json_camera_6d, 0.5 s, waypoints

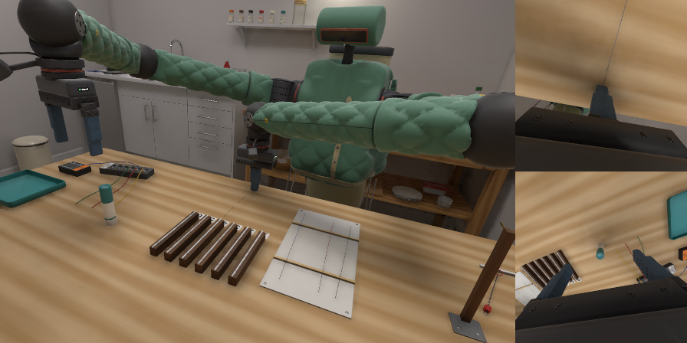R -353 -58 532, -7 92 40, -86 -26 45, 110. L -9 45 824, -7 92 39, -93 -20 32, 0. Camera 382, 7 -92 -39
{"right": {"position": [-0.353, -0.058, 0.532], "rotation": [-0.513, 0.309, -0.801, -0.856, -0.256, 0.449], "gripper": 0.110}, "left": {"position": [-0.009, 0.045, 0.824], "rotation": [-0.370, 0.337, -0.865, -0.926, -0.201, 0.318], "gripper": 0.000}}

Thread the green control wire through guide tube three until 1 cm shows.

{"right": {"position": [-0.352, -0.057, 0.532], "rotation": [-0.513, 0.308, -0.801, -0.856, -0.257, 0.449], "gripper": 0.110}, "left": {"position": [-0.049, 0.077, 0.726], "rotation": [-0.371, 0.338, -0.865, -0.926, -0.202, 0.318], "gripper": 0.000}}
